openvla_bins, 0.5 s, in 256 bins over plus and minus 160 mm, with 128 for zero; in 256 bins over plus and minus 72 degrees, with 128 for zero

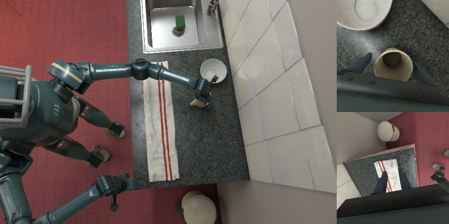R -146 326 939, 39 28 88, -92 17 35, 30. L 194 -85 1139, 20 15 97, 48 85 -23, 110. Camera 1153, -1 -26 -97

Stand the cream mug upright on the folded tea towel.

128 128 128 128 128 128 69 128 131 139 128 128 128 255
